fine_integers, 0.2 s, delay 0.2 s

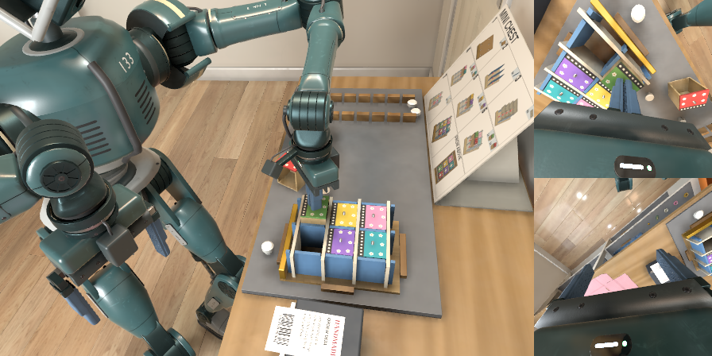R 373 -195 257, 0 0 -100, 0 100 0, 110. L 432 159 114, 0 -1 -100, -84 54 0, 3. Base. Camera 749 -303 706, -50 54 -68, 79 60 -11
37326,-19507,25737,-7,-31412,-3,11000,43150,15858,11385,15036,-27509,56,305,0,0,0

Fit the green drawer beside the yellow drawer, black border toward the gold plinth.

37319,-19515,25737,-7,-31411,-3,11000,43081,15795,9454,15029,-27539,75,1856,-6,5,0
